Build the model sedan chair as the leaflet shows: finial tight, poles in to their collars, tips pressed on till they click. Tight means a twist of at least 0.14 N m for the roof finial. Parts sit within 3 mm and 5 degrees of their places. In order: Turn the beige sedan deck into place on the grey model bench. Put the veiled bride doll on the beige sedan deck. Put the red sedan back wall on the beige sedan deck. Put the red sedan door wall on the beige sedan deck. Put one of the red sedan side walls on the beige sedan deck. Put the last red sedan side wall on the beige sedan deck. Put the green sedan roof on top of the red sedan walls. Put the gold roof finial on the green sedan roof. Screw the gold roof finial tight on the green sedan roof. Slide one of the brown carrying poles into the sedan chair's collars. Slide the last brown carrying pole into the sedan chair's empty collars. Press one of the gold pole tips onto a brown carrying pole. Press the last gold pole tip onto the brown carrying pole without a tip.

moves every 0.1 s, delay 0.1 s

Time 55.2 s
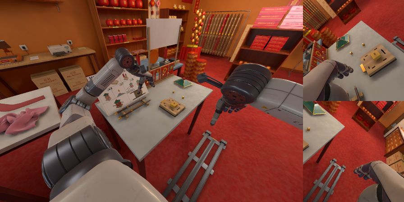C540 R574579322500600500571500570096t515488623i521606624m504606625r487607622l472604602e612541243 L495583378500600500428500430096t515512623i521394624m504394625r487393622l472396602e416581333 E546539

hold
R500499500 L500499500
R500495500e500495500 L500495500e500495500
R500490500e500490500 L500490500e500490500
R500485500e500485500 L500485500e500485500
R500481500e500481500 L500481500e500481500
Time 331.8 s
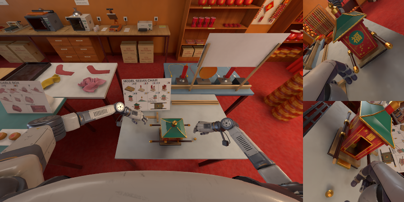C551 R590684319502599516401499517018t516523624i516570626m506544574r490540566l479539559e620612233 L482678337515599500401515499052t515487624i523420625m506420625r490460566l479461559e401597288 E500551

R499507487520475500500
R500509488519477501500
R501511491516481501500
R500513493512485501500
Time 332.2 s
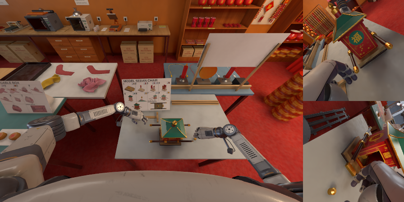C551 R589686316495592538401499488018t516523624i516570626m506544574r490540566l479539559e620612229 L482678337514599500401515499052t515487624i523420625m506420625r490460566l479461559e401597288 E500551

R501512496508490501500
R500511498504495501500
R500508499
R500504500500499500500
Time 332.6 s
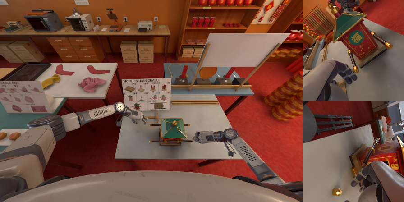C551 R589690314487587548404500474018t516523624i516570626m506544574r490540566l479539559e618614227 L482678337514599500401514499052t515487624i523420625m506420625r490460566l479461559e401597288 E500551

hold
hold
hold
R500508500
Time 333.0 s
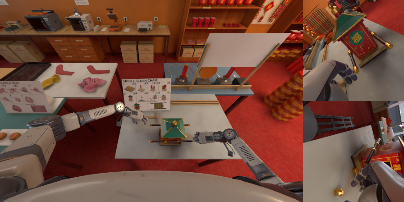C551 R589691314486587548404500473018t516523624i516570626m506544574r490540566l479539559e617615228 L482678337514599500401514499052t515487624i523420625m506420625r490460566l479461559e401597288 E500551

R500516500500501500500
R500520500
R500516500
R500511500
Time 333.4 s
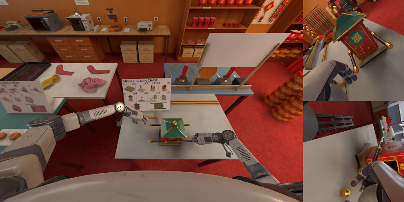C551 R589697314487587548404500474018t516523624i516570626m506544574r490540566l479539559e615617229 L482678337514599500401514499052t515487624i523420625m506420625r490460566l479461559e401597288 E500551

R500506500
R500503500
hold
hold
Rt499504501i499495500
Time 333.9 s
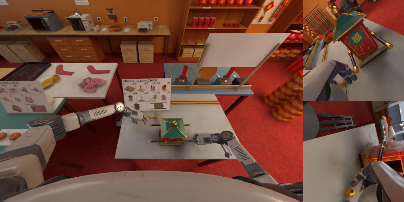C551 R589699314487587548404500474018t516523624i516570626m506544574r490540566l479539559e613618230 L482678337514599500401514499052t515487624i523420625m506420625r490460566l479461559e401597288 E500551

hold
Rt500504500i500494500
Rt500506500i500494500
Rt500506500i501494500
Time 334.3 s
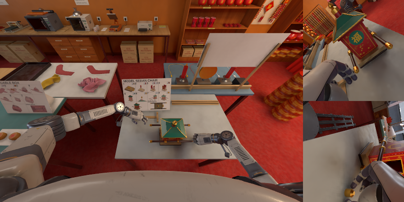C551 R589699314487587548404500474012t515527625i515565626m506544574r490540566l479539559e614618230 L482678337514599500401514499052t515487624i523420625m506420625r490460566l479461559e401597288 E500551

Rt500505500i501494500
Rt500505500i501493500
Rt500506498i500493498
Rt501517494i502484493m500500497r500501498l500500498
